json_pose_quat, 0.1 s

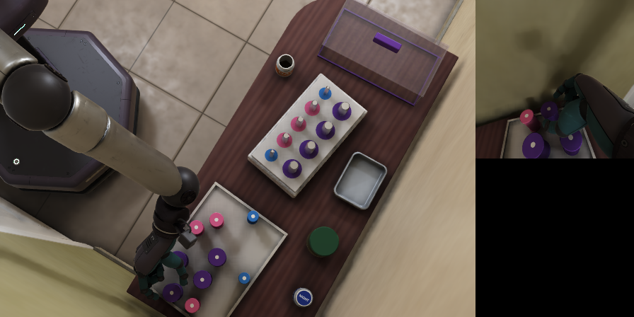R 712 -31 81, 67 -18 -72, -25 -97 0, 31, tips 15 15 124, 15 78 125, 6 44 74, -10 40 66, -21 39 59. Base. Camera 785 86 1463, -13 12 -98, 67 75 0
{"arm": {"position": [0.712, -0.031, 0.081], "rotation": [0.048, 0.920, -0.119, 0.371], "gripper": 0.031, "thumb": [0.015, 0.015, 0.124], "index": [0.015, 0.078, 0.125], "middle": [0.006, 0.044, 0.074], "ring": [-0.010, 0.040, 0.066], "little": [-0.021, 0.039, 0.059]}, "base": [0.000, 0.000, 0.000]}

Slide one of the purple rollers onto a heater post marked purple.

{"arm": {"position": [0.718, -0.032, 0.068], "gripper": 0.024, "thumb": [0.015, 0.020, 0.124], "index": [0.015, 0.073, 0.125], "ring": [-0.010, 0.039, 0.066]}}
